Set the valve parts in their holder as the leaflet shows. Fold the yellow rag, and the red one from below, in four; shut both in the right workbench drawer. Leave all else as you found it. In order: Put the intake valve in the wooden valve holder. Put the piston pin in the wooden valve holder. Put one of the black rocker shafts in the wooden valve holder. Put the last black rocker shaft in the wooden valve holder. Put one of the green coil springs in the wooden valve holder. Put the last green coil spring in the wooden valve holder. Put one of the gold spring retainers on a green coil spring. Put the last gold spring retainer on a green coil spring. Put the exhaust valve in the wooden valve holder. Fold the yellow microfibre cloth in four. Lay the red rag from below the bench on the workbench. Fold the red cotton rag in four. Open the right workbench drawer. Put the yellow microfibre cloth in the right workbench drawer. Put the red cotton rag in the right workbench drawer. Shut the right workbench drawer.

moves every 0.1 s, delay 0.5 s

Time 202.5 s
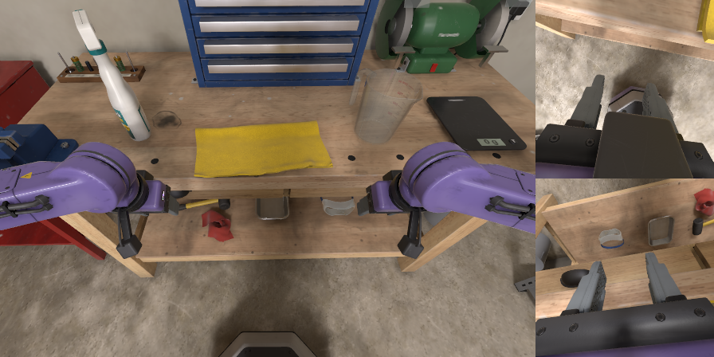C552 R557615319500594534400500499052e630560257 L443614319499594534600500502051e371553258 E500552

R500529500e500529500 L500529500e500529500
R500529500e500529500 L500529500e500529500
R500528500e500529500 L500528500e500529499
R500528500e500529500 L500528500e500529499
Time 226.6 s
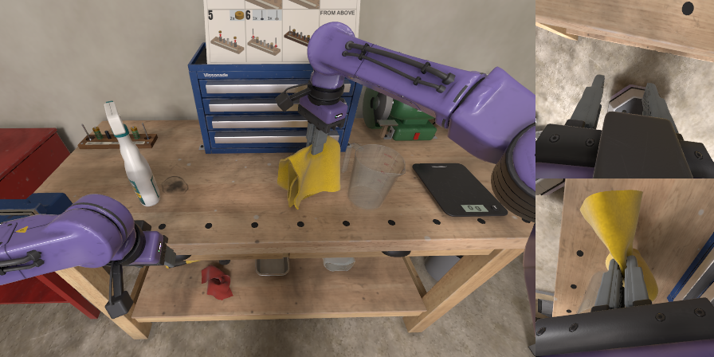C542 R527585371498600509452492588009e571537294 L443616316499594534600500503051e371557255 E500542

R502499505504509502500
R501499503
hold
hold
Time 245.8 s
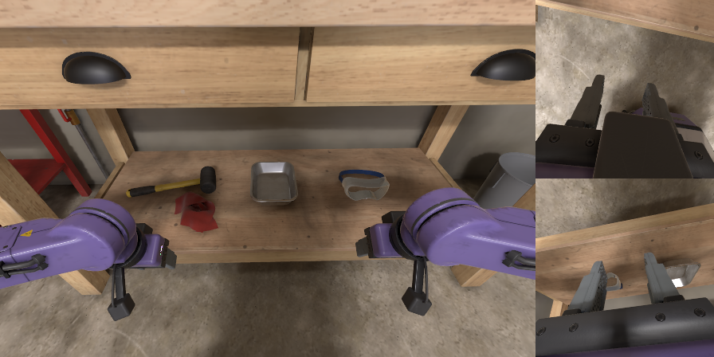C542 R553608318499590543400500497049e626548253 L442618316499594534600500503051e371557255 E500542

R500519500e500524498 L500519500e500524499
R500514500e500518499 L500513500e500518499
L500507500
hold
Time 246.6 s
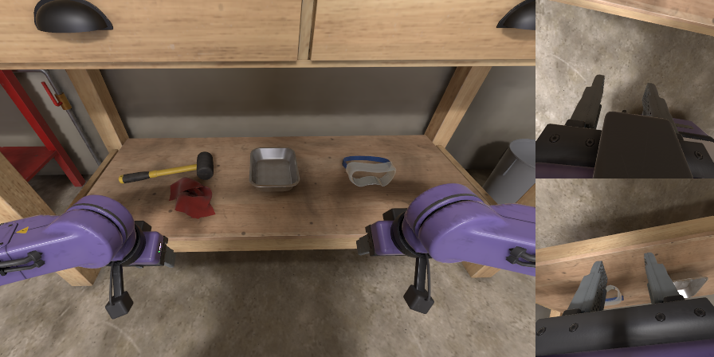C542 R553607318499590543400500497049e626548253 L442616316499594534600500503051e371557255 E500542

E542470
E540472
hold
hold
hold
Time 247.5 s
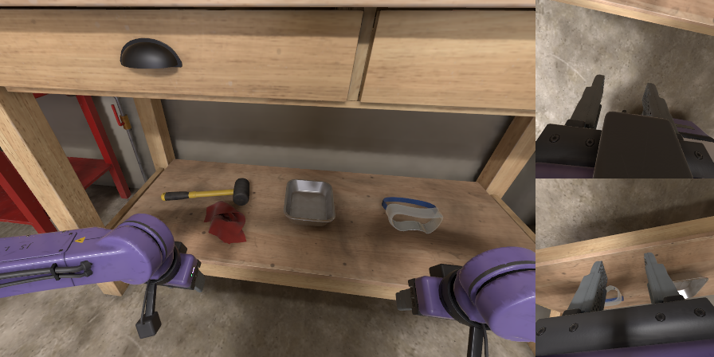C535 R567609307506590543401500514049e628551230 L458619323505594534599500486051e377560275 E510535

B505500500
B517500500
B530500500
B534500500
B525500500
hold
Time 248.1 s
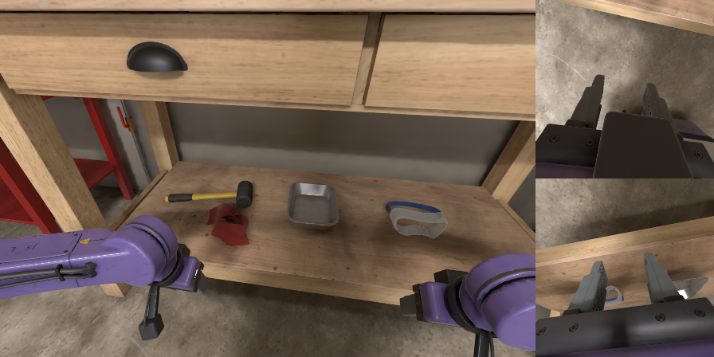C535 R568610306506590542401500515049e628551229 L459619324505594534599500485051e378560276 E510535

hold
hold
hold
R493501503500500502500 L499501504500504500497
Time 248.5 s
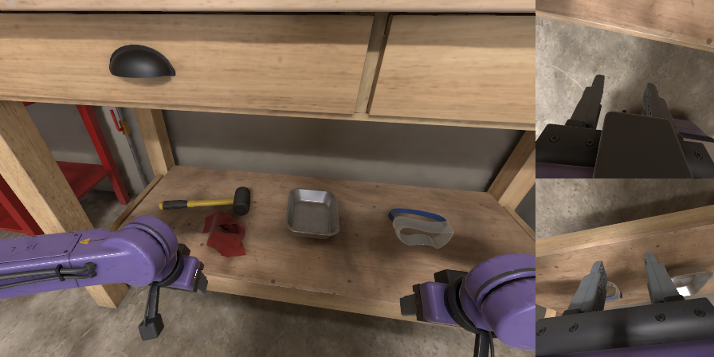C535 R568610306506590542401500515049e628551227 L459620323505594534599500485051e377560274 E510535

R485501507500500504500 L498501510500508501500
R474502513500499507500 L497503517499513502500
R466503517500499510500 L497503523499518503500
R461504519501498512500 L496504526499521503500
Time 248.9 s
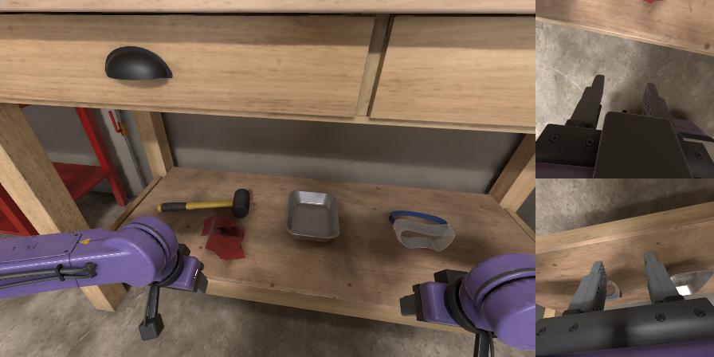C535 R568610306506590542401500515049e628551229 L459619324505594534599500485051e378560276 E510535

R458504520501498513500e488491529 L496504528499522502497
R458504520501498514500 L496504528499522502500
R457503521501499514500 L496504528499522503500
R457503521501499514500 L496504528499522503500
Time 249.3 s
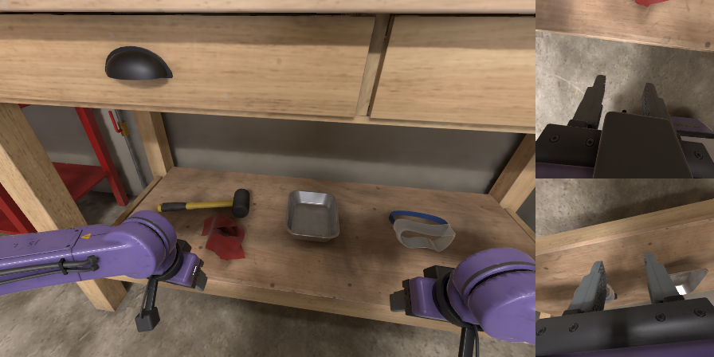C535 R562610309502591542401495515049e626548232 L458620327507594533597501476048e378561276 E510535

R457503521501499513500 L495504527499522503497
R458503521501498513500e485501530 L495504527499522503500
R458503521501498513500e486504529 L495504527499522503500
R458503521501498514500e486507529 L496504527499523503500
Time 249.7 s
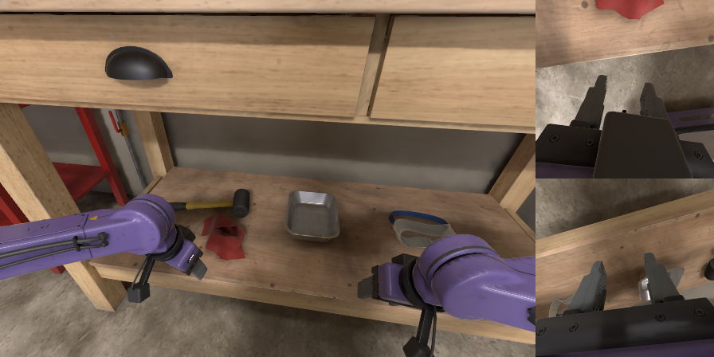C535 R547612316487589543403479513049e620543244 L457621337512595528586504449045e379561278 E510535

R459504522501499514500e485508528 L495505528499523502500
R461506523501499513500e485510528 L495504527499522502500
R463508524501499513497 L495504527499522502496
R465511526501499512500 L495504527499522503500
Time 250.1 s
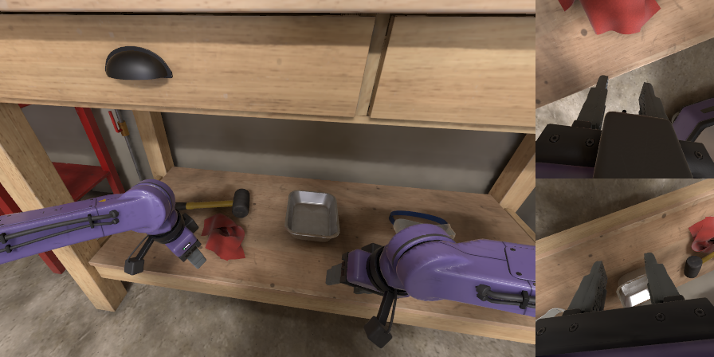C535 R535613322476587543406468512049e616541252 L455623345515596524573505432042e381561281 E510535

R467513528501499512500 L495504528499522503497
R469515529501499512500 L495505527499522503500
R470516529501499512496e486524526 L495504527499522503500
R471516530501499512500 L495504527499522503500
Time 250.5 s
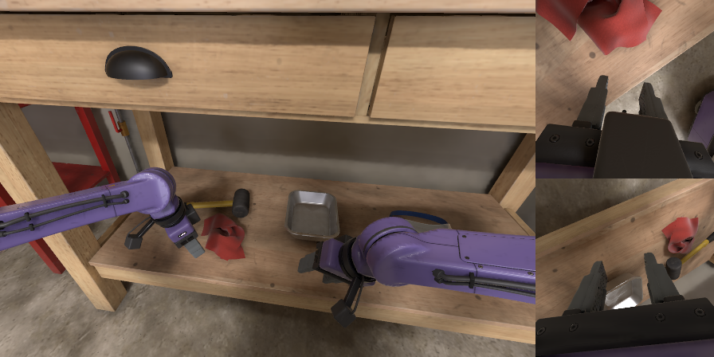C535 R522614329463582543412454511049e611543261 L454624354518597518553506415042e384561285 E510535

R471516530501499511500 L494504527499522503497e519507519
R471516531501499511500 L495504528499522503500
R471516531502499511496 L494504528499523503500
R472516531501499512500 L494504528499523503500
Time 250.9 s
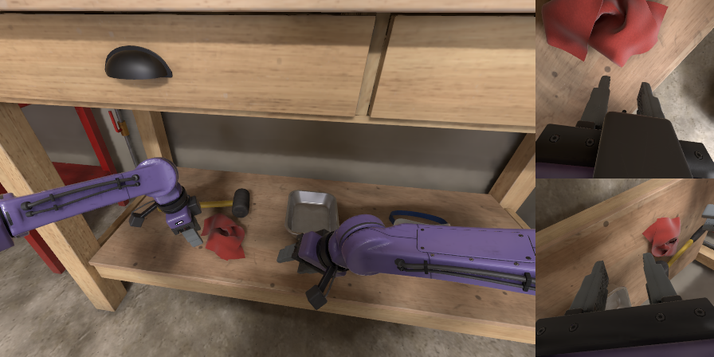C535 R509619339450576543419442509042e603550273 L452626364518598511526506404037e391561293 E510535

R472516530501499512500 L494504527500522502500
R475515527501499511500 L495504524500520502500
R478513524501499509500 L496504521500517502497
R484510519501500507500 L497503516500513502500
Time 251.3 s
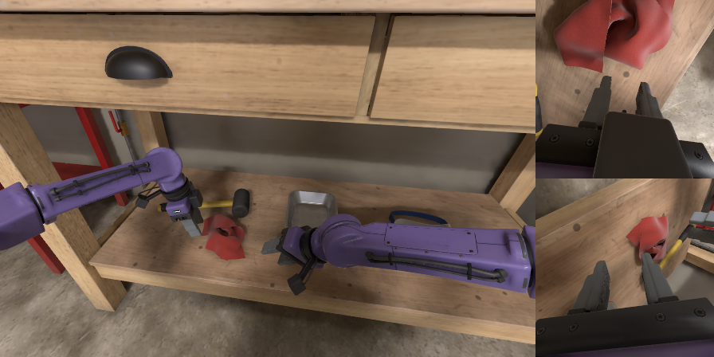C535 R500625349441569542427432508038e597559281 L450627374517598504501504400034e398563300 E510535

R488507514501500505497 L498502512500509502500
R493504508501500503497 L499500507500506501500
L499500504
hold
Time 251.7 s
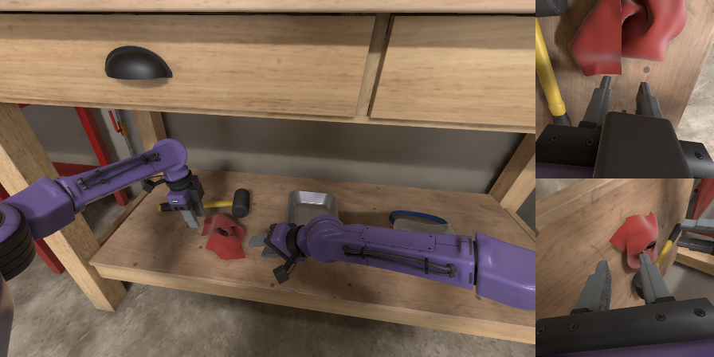C535 R491630358432561541435424506038e592570287 L448628382515599499477503403031e406565306 E510535

hold
hold
hold
hold
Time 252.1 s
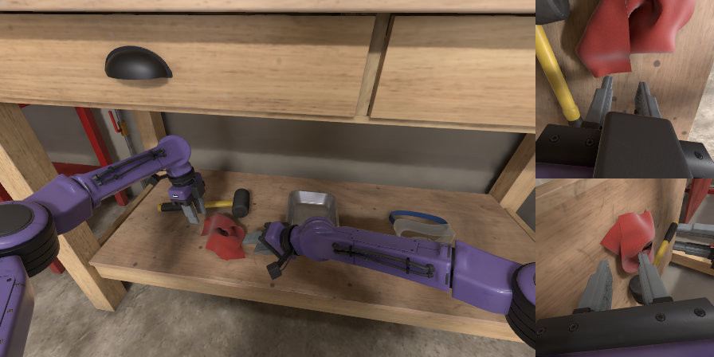C535 R487631361430558542439421506035e589575288 L448629385514599498469502405031e410566308 E510535

R497502501500501502500e499505501 L500503499
R493504502499502504497e496506502 L500508499500499501500e499504500
R487508503499504506500e491506504 L501515499e500507501
R483510504499505508500 L501521499500500502500e500510500
R480511504499506509500 L501524498500500502500
R480511505499507510500e478496507 L502524498501500502500e500505501
R482512505499505508500e479496508 L501523498e500508502
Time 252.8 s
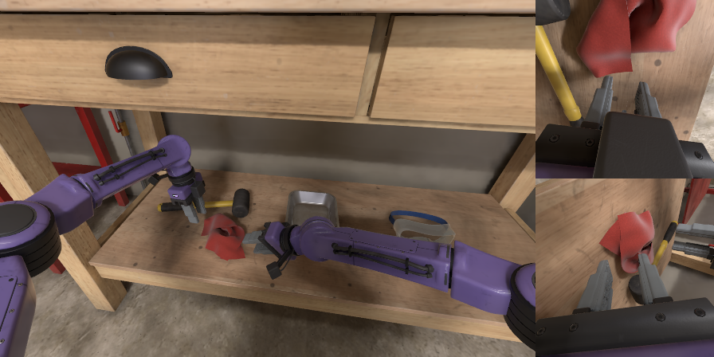C535 R487632362429557542440421506035e589577288 L448630385514599498468502405031e410567308 E510535

R485511505499504506497e483503505 L501520499501500501500e499506500
R489509504499502503497e488506503 L501515499500500501500e501506502
R493507504500501501497e492506502 L500511499e500505501
Re495503501 L501506499500500501500
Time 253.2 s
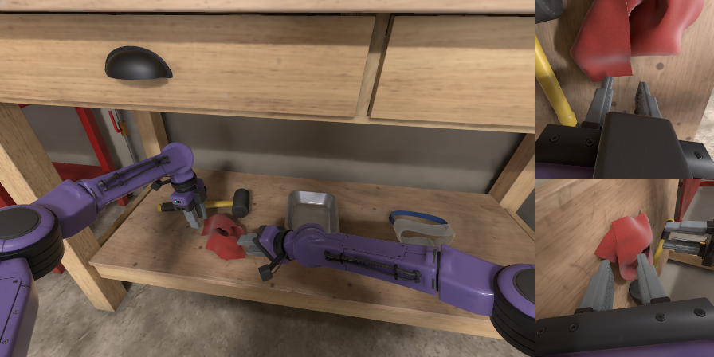C535 R481635363427551545447416510032e583577290 L448636385512599498469502405031e411570309 E510535

hold
hold
hold
hold
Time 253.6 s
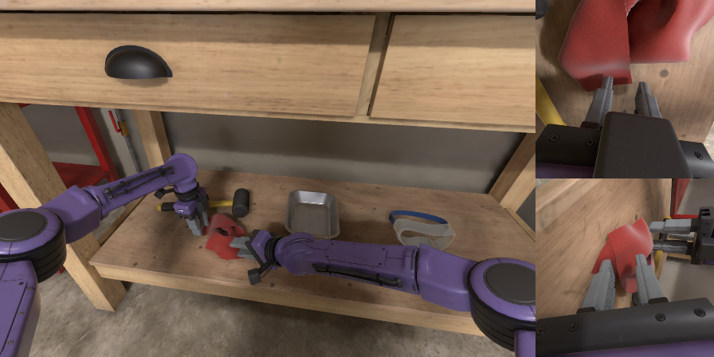C535 R477639364426547548453413514029e578578292 L448642384510599499469502405031e411572309 E510535

R500500500
hold
hold
hold
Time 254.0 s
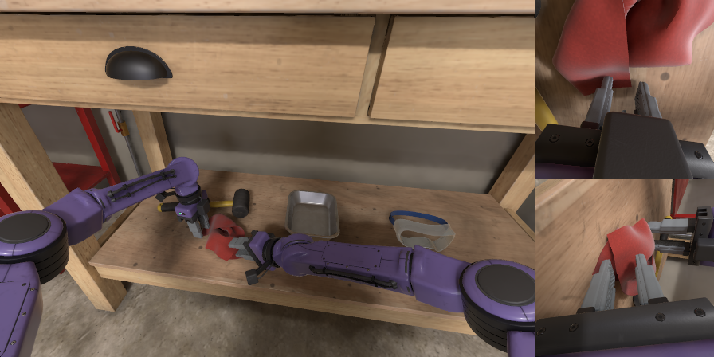C535 R476639365426547548453413513029e578579292 L448644384510600499469502405031e411572309 E510535

R499500500
R498500501e497497501 L500501500
R496500502e491491502 Le500500500
R496500503 L500502500
R495500503 L500502500
R495500503 L500503500
R496500503
R496500502499500501500 L500502500
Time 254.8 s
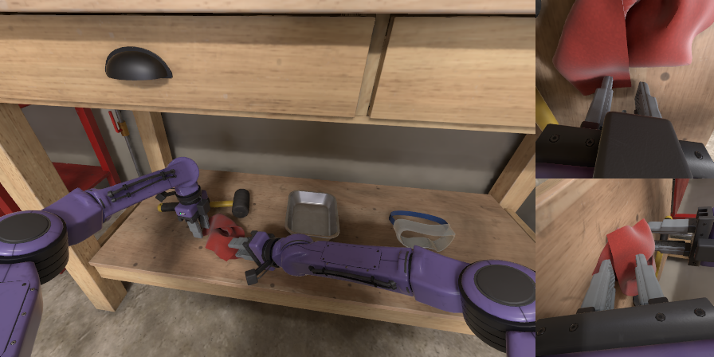C535 R476640365426547548453413513029e577579292 L448644384510600499469502405031e411572309 E510535

R497500502e484482501 Le501501500
R498499502 L500501500
hold
hold
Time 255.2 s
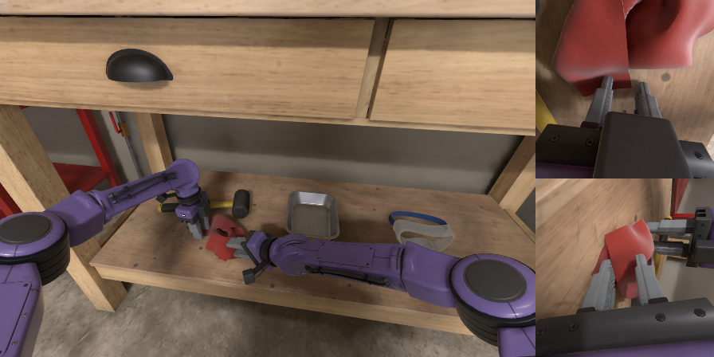C535 R474640366426547548453413513029e574577293 L448645384510600499469502405031e411573309 E510535

hold
hold
hold
R499500500499501498500
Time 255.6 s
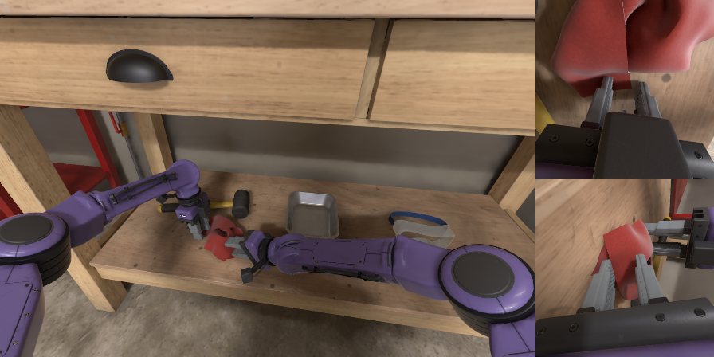C535 R473640367426547548454412514029e569572293 L448646384510600499469502405031e411574309 E510535

R499501500498502497500 L500500500
R499501501497503495500e501505499
R499501501496504493500e504508499 L500501500
R499501501495504492500
R500501500495505492500e497502501
R500501501495505492500
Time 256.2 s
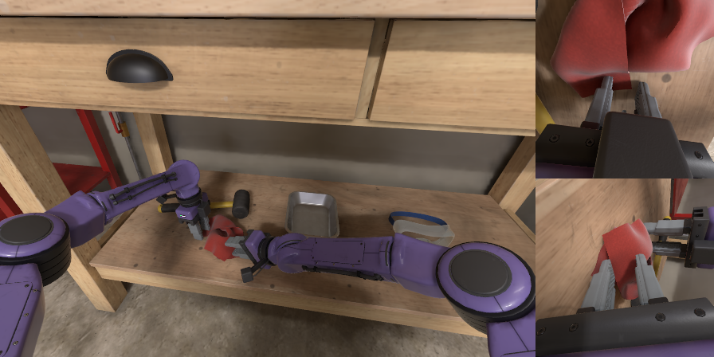C535 R473640367426548548453413515029e568571293 L448646384510600499469502405031e411574309 E510535

R500502501495505492500
R499501501495505492500 L500501500
R499502501495505492500
R499502501495505492500
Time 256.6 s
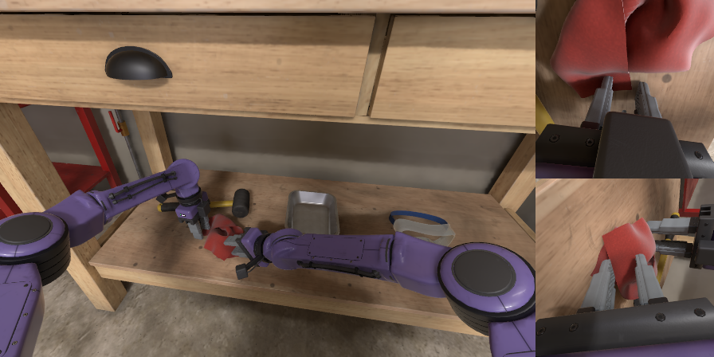C535 R473640367432555549448417521029e568572293 L448645384510600499469502405031e411573309 E510535

R499502501494505491500
R500502501494505491500 L501501500
R500502501494505492500
R500502501495505492500
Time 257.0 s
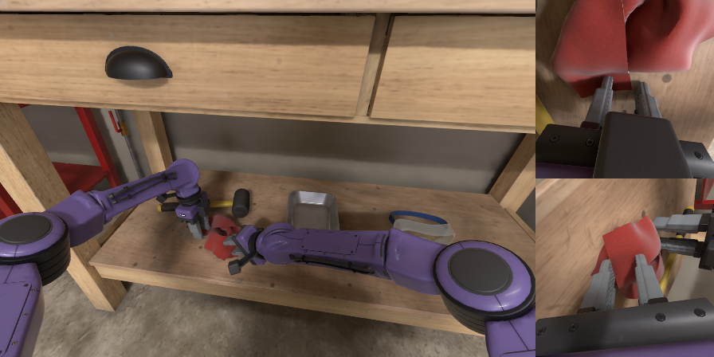C535 R473640367440564549442424528029e565570293 L448645384510600499469502405031e411573309 E510535

R499503500495505492500 L500501500
R499502500495505493500
R499502500495504494500
R500502500496503495500
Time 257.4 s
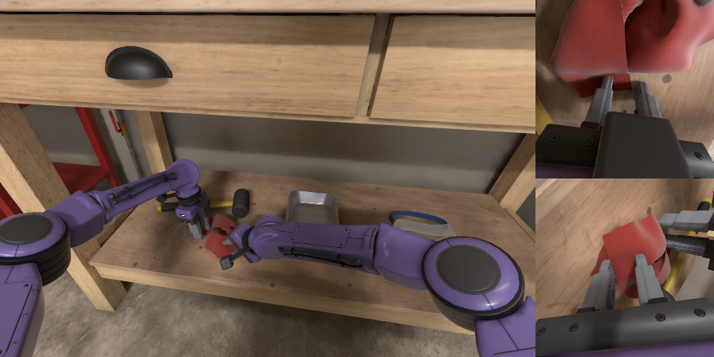C535 R472641368450572548437432537029e560568293 L449645384510600499469502405031e411573309 E510535

R500501500498502496500
R500501500
R500501501500501499500
hold
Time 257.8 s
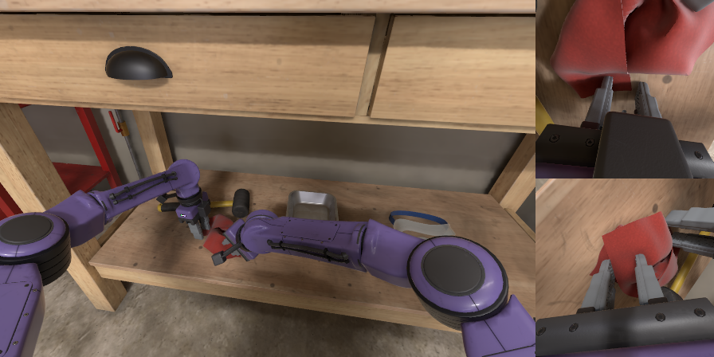C535 R472641368459579546434440544029e555568293 L449646384510600499469502405031e411573309 E510535

hold
hold
R500501500499500500500 L500503500499501500500
R501501500499500500497 L501504500499501499497
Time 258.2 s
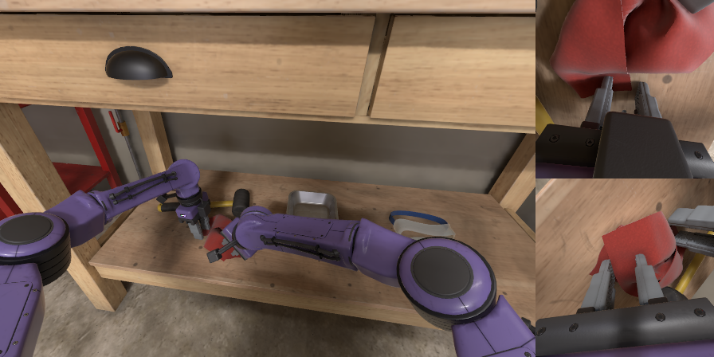C535 R472642368463581545432443547029e553568293 L449646384510600499469502405031e411573309 E510535

hold
R501502500500500500496 L501504499499500500496
hold
R501502499500500500497 L500504499499500500496
hold
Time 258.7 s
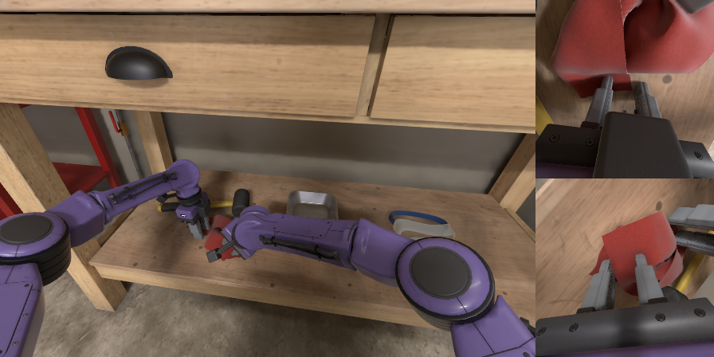C535 R472642368463582545432444547029e553568293 L449646384510600499468502405031e411573309 E510535

R501501499500500500497 L500504499499500500496
R501501500
R502501500
R501501500
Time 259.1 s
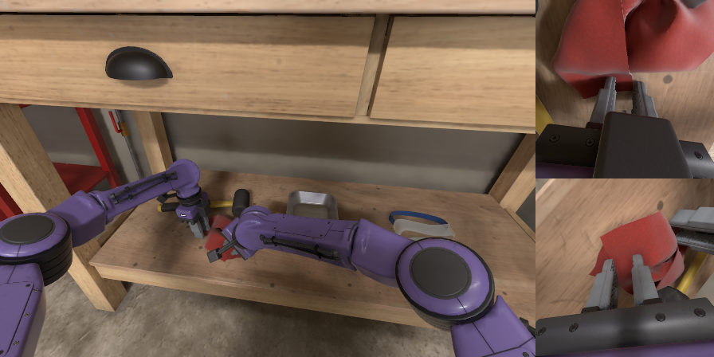C535 R472642368463582544432444548022e553569293 L449646384510599499468502405025e412574310 E510535

hold
hold
R500501500500500500497 L500504499499501500496
hold
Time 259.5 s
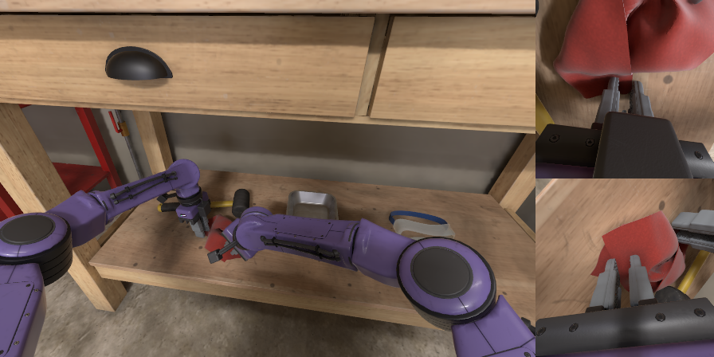C535 R473642368463582544432444548016e554568293 L449646385510599499468502405017e412574310 E510535

hold
hold
R500500500500500500497 L500504498499500500496
R500500500500500500497
hold
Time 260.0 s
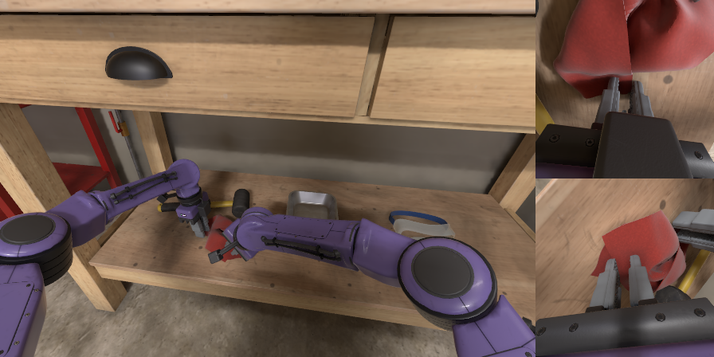C535 R473643368463582544432444547013e554568293 L449646385510599499468502405014e412574310 E510535

R500501500
hold
hold
hold
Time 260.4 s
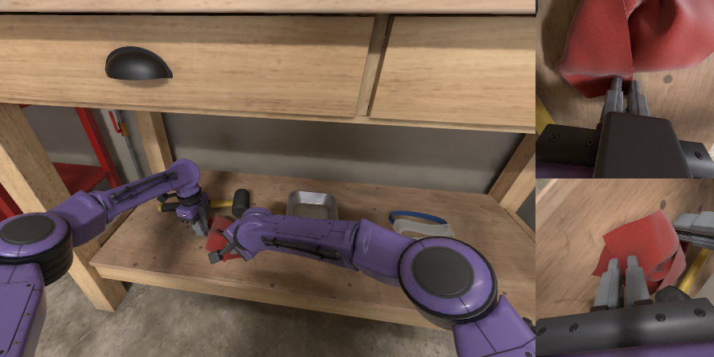C535 R473643368463582545432444547010e554568293 L449646384510599498467502405010e412574310 E510535

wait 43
R500500500499500500497 L500504499500500500497
R500500500499500500505
hold
R500501500500500500504
hold
R500501500500500500497 L500505499499500500497
L500505499499500500505
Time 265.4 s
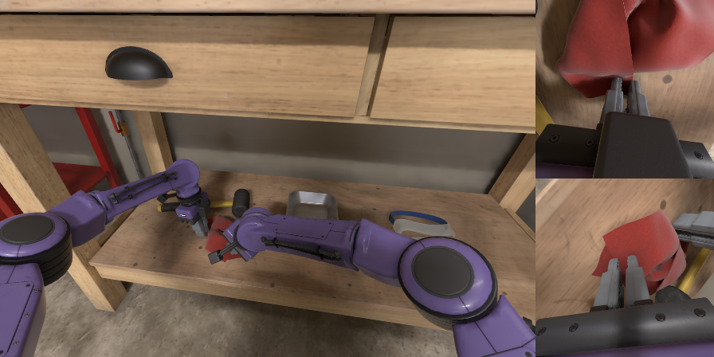C535 R473643368463582544432444548005e554568293 L449645384510599499467502405007e411574309 E510535

R500501500500500500507
hold
hold
R500501500500500500497
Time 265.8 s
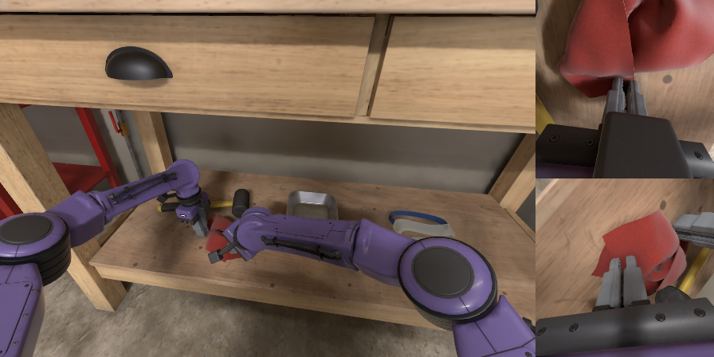C535 R473643368463582544432444548007e554568293 L449645384510599499467502405005e411573309 E510535

hold
R500501500500500500507
hold
R500501500500500500495 L500505499499500500490
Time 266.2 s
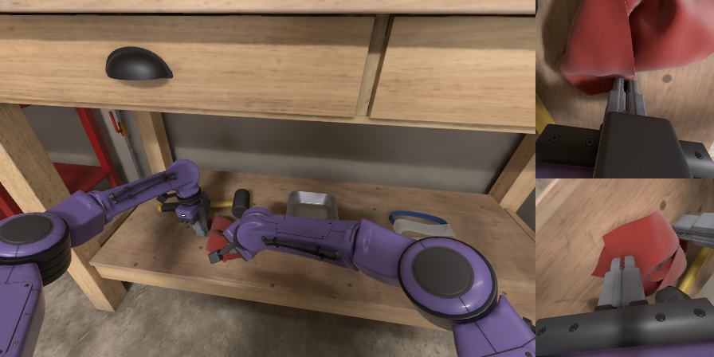C535 R473643368463582544432444548004e554568293 L449645384510599499468502405005e411573309 E510535

hold
hold
hold
R500500501
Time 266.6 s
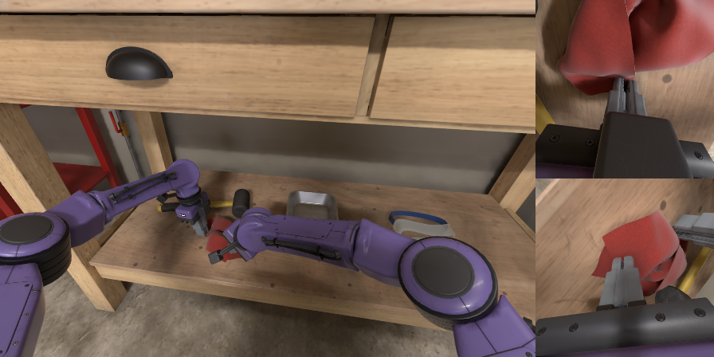C535 R473643368463582544432444547004e554568293 L449645384510599499468502405005e411573309 E510535

hold
hold
hold
hold
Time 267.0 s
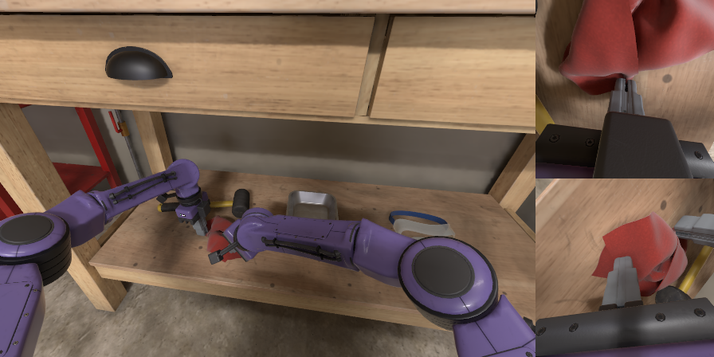C535 R473643367463582545433444547000e554568293 L449645384510599498468502405002e411573309 E510535

hold
R503496496500500500514 L501499498
R507491492500500500511e513489499 L502492496
R513482487 L504481493
R517476484500500500508 L505470492
R519474481 L506463490500499500500
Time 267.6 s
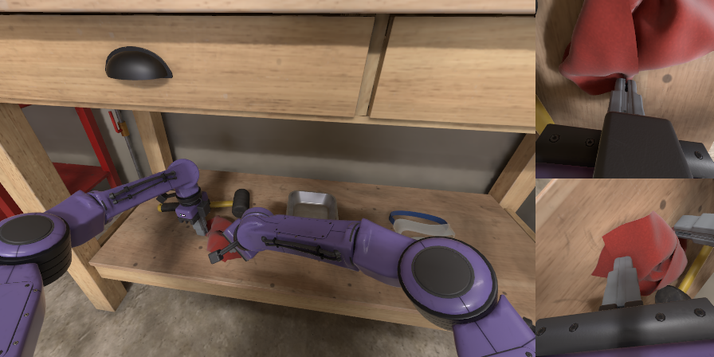C535 R473643368463582545433443547000e554568293 L449645384511599498468502405002e411574309 E510535

R520477479499499500507 L506463489
R521481477500496498500 L506465486
R521485476501492496504 L507468483501499501500
R521489475502487493500e528487492 L508472480505499500500
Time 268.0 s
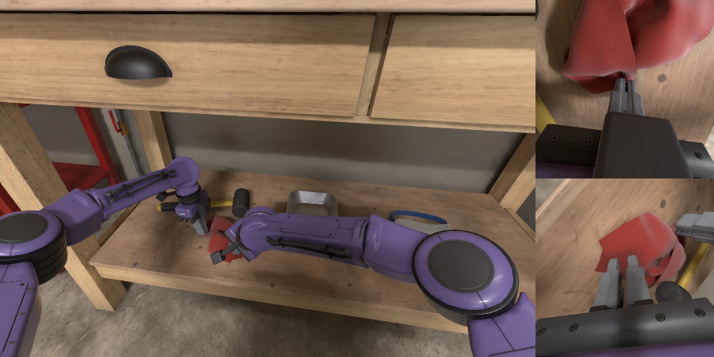C535 R477638364463581545433443547016e559562292 L450641382510599498468502405001e410571308 E510535

R521493475502485492504 L510476478509499500500
R521496475503483492500 L511480475513498499500
R521498474503483491504 L512482472514498498500e468494475
R521499474503483491500 L513484469515498498500e468497474
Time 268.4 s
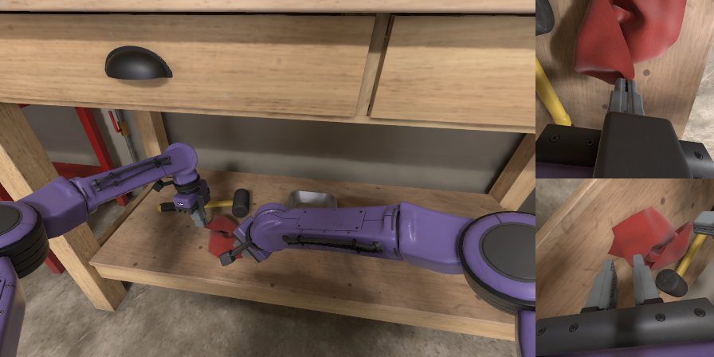C535 R483631357463582544430444545027e567553289 L452629378510599499469502405001e407564305 E510535

R521499474503483491504 L513485469514498498500e471500475
R522498474503483491500 L513485468514498498500
R522499474503483491503 L513485469514498498500
R522499474503483491500e524498489 L513484469515498498500
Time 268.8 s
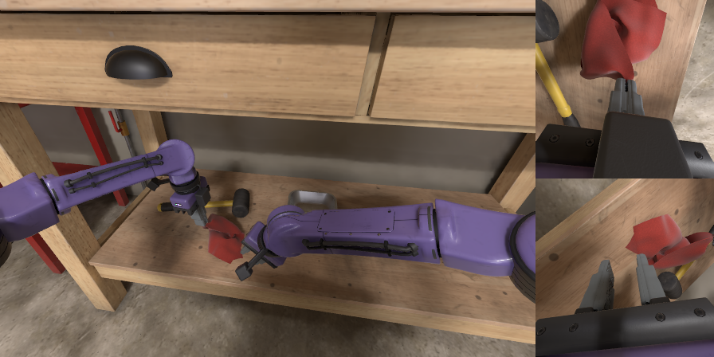C535 R489629350462583541420449532035e574550287 L454622372510599509470512405001e400560301 E510535

R521499474502483491503 L514483470515498499500
R521501475502483491500 L514481471514499498500
R520502476503483491500 L515479473512500498500
R520504477503483491500 L516477475510502498500
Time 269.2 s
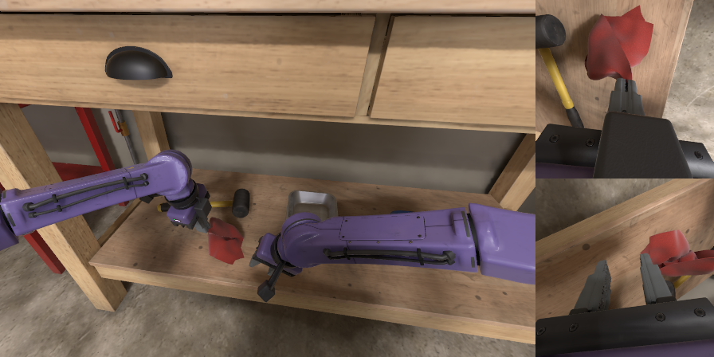C535 R497629340464586537410457511042e585547283 L459617360512595528473530409001e389560290 E510535

R520505477503483491500 L518475478508503498500
R520507478503483491500e518503491 L519472479508503497500
R519508478503484491500 L519471480507504497500
R519509478503484491500 L519470481507504497500
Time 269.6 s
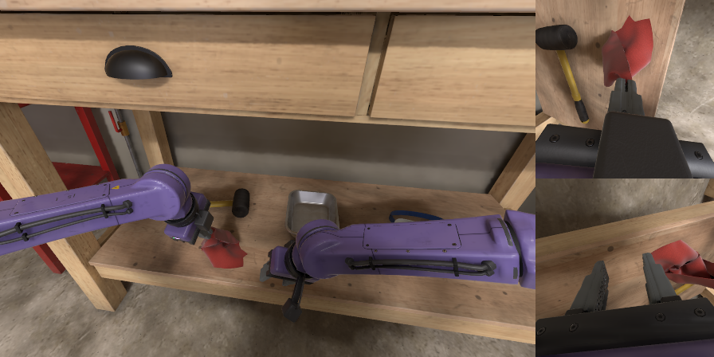C535 R504628332466588533406467492045e592547279 L464610350513589544476546414001e384559285 E510535

R519509478503484491500 L519470482507504497500
R519509478503483492500 L519470481508504497500
R519509479503483492500 L519470481508504497500e503491498
R519509479502483491500 L519470481508504497500e504491499
